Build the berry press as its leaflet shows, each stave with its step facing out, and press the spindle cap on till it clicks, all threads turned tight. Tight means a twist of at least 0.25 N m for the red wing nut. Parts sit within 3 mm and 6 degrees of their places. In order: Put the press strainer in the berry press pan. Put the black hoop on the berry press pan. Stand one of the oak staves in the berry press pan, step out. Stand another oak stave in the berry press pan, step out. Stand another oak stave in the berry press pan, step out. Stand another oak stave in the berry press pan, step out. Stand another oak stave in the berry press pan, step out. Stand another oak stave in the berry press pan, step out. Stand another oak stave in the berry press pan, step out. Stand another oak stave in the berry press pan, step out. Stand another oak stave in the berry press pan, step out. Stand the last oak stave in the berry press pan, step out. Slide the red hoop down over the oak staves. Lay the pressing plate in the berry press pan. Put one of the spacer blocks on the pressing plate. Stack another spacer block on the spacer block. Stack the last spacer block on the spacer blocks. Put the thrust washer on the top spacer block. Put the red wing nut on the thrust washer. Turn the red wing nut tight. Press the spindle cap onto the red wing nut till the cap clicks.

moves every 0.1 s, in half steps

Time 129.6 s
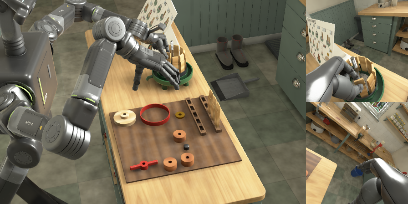C538 R492717538507600494600493505096t515488623i521606624m504606625r487607622l472604602e435715481 L504803710538591487468500405000t515463624i516445625m507455563r490457556l478458551e406751727

L498510497
L497510499
L497510499
L499510498
L498510497
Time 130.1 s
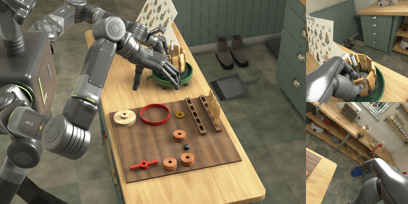C538 R492717538507600494600493505096t515488623i521606624m504606625r487607622l472604602e435715481 L504806710538591487468500405000t515463624i516445625m507455563r490457556l478458551e406752727

L499510498
L499508498
L499508498
L497504499
L499498498
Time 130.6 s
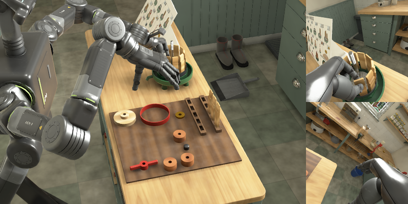C538 R492717538507600494600493505096t515488623i521606624m504606625r487607622l472604602e435715481 L504808710539591487468500405000t516463624i516445625m507455563r490457556l478458551e407752727

L499496498
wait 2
L497498499
hold
Lt502491497i502510496
Lt501496499i501504499
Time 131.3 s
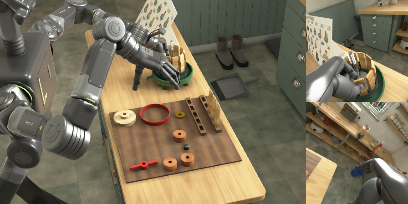C538 R492717538507600494600493505096t515488623i521606624m504606625r487607622l472604602e435715481 L504807710538591487468500405000t516464624i517445626m507455563r490457556l478458551e407752727

Lt500501500i500499500
hold
Lt500502500i499498500
Lt500502500i499498500
Lt500504500i499496500
Lt500507500i499491500m500500502r500502504l501502504
Lm500501507r500501503l500501503
Lm500501505r500502506l501502505
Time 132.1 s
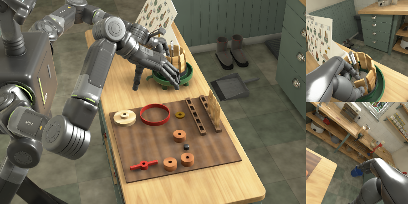C538 R492717538507600494600493505096t515488623i521606624m504606625r487607622l472604602e435715481 L504808710538591487468500405011t515471624i515436626m507456566r490458559l478460554e407752727

Ll500500503
Lm500501504r500500504l500500503
Lr500500502l500500502
L499480498r500500502
L500456496501500502500m499500502r500500502l501500501
